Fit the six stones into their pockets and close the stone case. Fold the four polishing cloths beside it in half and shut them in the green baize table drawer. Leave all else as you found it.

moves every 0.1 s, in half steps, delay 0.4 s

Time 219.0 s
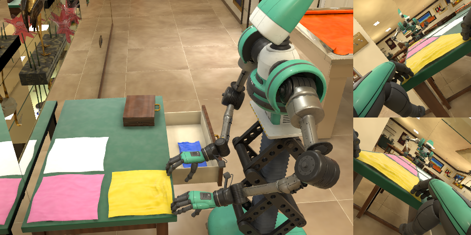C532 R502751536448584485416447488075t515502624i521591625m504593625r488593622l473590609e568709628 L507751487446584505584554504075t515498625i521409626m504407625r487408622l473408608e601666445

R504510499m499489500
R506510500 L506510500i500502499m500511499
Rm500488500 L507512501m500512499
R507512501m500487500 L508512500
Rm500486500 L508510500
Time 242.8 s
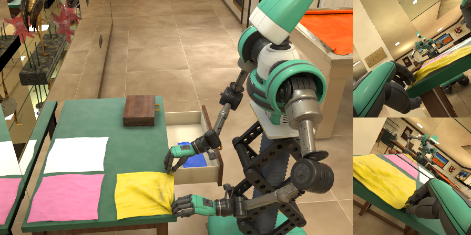C532 R493744535455588485413453487000t514540626i522552626m504549625r488547621l472549610e565708626 L503749483421562503562578506036t515479625i521428625m504427625r488427622l472425609e601677451

R504498501500500506500 L508476503
R504496501499500507500 L516478501
R506496503499500507500 L521482501
R506496503499500507500 L525490503
R506498503 L527500504501500501500
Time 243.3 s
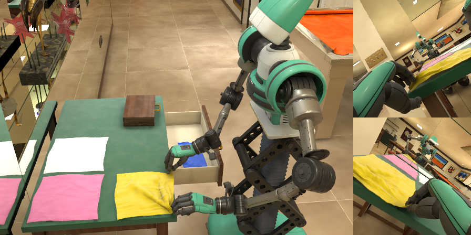C532 R493743535454587485413452487000t513546624i522551626m502546624r488547621l472549610e566708627 L503746484421562503562578506036t515479625i521428625m504427625r488427622l472425609e602674449

R504498501499502507500 L525510503
R504496501499502507500e496500504 L518516501
R504496501499500507500 L510522501
R503496503499500507500 L501524501
R504496501 L493522501
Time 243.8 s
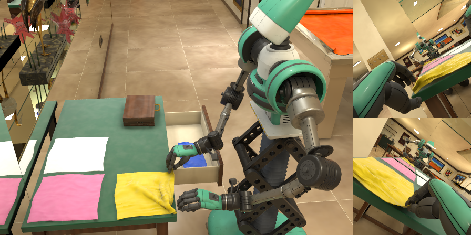C532 R494742535449585484416447487000t513546624i522551626m502546624r488547621l472549610e567709628 L508743484421561503562579507036t515479625i521428625m504427625r488427622l472425609e604671447

R506498503499500504500 L487518499
R506496503499500507500 L483510497
R506498503499502507500 L479504499
R503496503499502507500 L479500499
R503496503499500507500 L479500499
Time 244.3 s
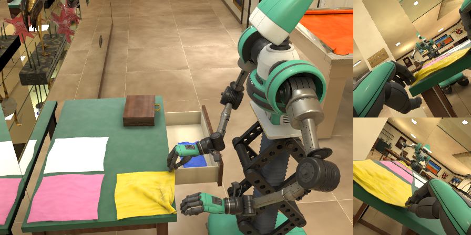C532 R495742536444581484419442488000t513546624i522551626m502546624r488547621l472549610e567709629 L510748484421561504561579507036t515479625i521428625m504427625r488427622l472425609e604674449

R503496503 L480500497
R504498501499500504500 L483500497
L489498500
L494498500
hold
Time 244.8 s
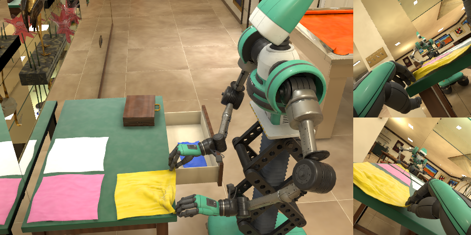C532 R496741537439578483423437489000t513546624i522551626m502546624r488547621l472549610e568709630 L505750484421561504561579507036t515479625i521428625m504427625r488427622l472425609e602677451

hold
hold
R504498501501500499500 L500498500t500501500i500499500r500499500l500499500
R510498501501500496500 L501494501499500499500t500503500i500498500m500498500r500497500l500497500
R518498504501500493500 L503490503499500496500i500497500
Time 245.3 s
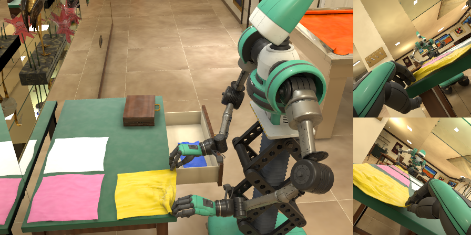C532 R497741537438577483424436490000t513546624i522551626m502546624r488547621l472549610e568709630 L503750483421561504561579507036t515479625i521428625m504427625r488427622l472425609e601678451

R524498504501500490500 L503488503i500498500m500498500
R530498504501500487500 L501488504499500496500t500504500i500496500m500496500r500496500l500497500
R531498505503500486500 L500488508500502494500t500502500i500498500m500498500r500498500l500498500
R533498507503500486500 L499490510500502494500t500506500i500495500m500495500r500495500l500494500
R531498508503500486500 L496492510500500494500t500502500i500498500m500498500r500498500l500498500
R531500508503500486500 L493494513500500494500t500506500i500494500m500494500r500494500l500494500
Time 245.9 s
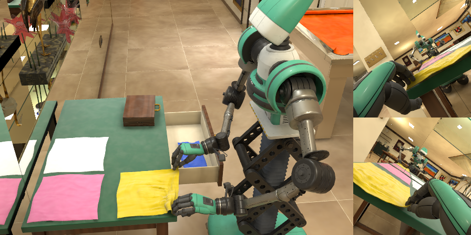C532 R500740537442580484421440489000t513546624i522551626m502546624r488547621l472549610e569709631 L503748484422563503563578506041t515481625i521425625m504425625r488425622l472423609e602676450

R531502508503498486500 L493496516500500494500t500502500i500498500m500498500r500498500l500499500
R533502510503498486500e507500513 L494496514500500494500t500506500i500494500m500494500r500494500l501497500
R531500511501500487500 L496498516t500502500i500499500m500498500r500498500
R530502513501500487500 L494498514500500497500t500504500i500496500m500496500r500496500
R528504514501500487500 L497498514l500498500
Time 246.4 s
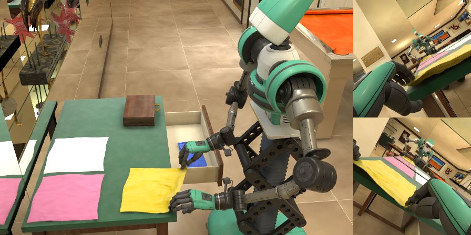C532 R509740539452587485414450487000t513546624i522551626m502546624r488547621l472549610e573710633 L502746486425567503567574506052t515486625i521420625m504420625r488419622l472417609e602674449

R524502513503498489500 L499498513
R518500510503498492500 L499500510l500497500
R513500507503500494500 L499500507
R507500504 L499500504
R504500501
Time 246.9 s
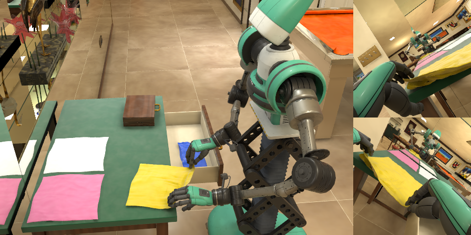C532 R518741542464592486409462486000t513547624i522551626m502546624r488547621l472549610e577710637 L501746490428569503569572506063t515492625i521414625m504414625r487413622l473413609e601675449

R501500501499500499500
hold
hold
hold
L506496500t500499500i500501500m500501500r500503500l499502500
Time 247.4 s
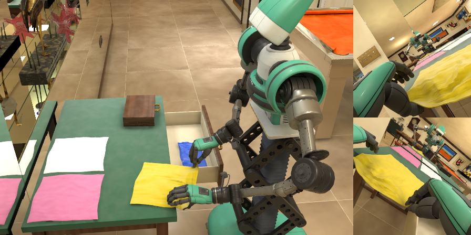C532 R520742543467594488407465485000t513547624i522552626m502546624r488547621l472549610e578710637 L501746492428569503569572506064t515493625i521413625m504414625r487413622l473412610e601676450

L510494501501502499500t501493500i500504500m500502500r500506500l499505500
L516492501t500496500i500505500m500504500r500504500l499501499
L518494501t500496500i500505500m500505500r500505500l500500498
L520496503t500497500i500505500m500505500r500504500l499501498
L517498503t500494500i500505500m500505500r500505500l500504498
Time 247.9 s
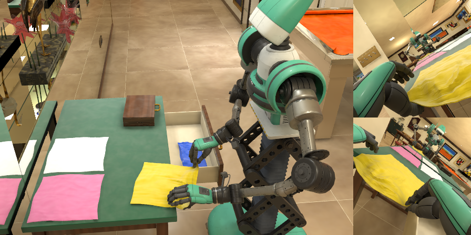C532 R520742544468594487407466485000t513547624i522552626m502546624r488547621l472549610e578710638 L502745492428569504569572506061t515491625i521415625m504415625r488416622l473417611e602675449

L514502503t500496500i500505500m500505500r500505500l500502499
L511504503t500494500i500507500m500507500r500505500l500504500
L510506501i500505500r500506500l500505500
L507506501t500494500i500506500m500507500r500508500l500507500
L507508501t500490500i500505500m500505500l500510500
